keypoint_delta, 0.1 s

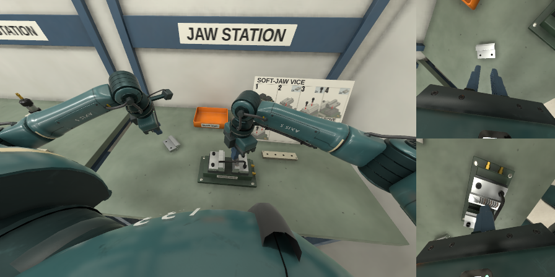R 96 403 303, 0 100 0, 43 0 -90, 0. L -188 347 390, 2 93 38, 34 35 -87, 24. Base. Head 20 46. Camera 521, 0 72 69, 100 0 0

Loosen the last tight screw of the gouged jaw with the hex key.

R487500482500500500500500500 L500500500 B500500500
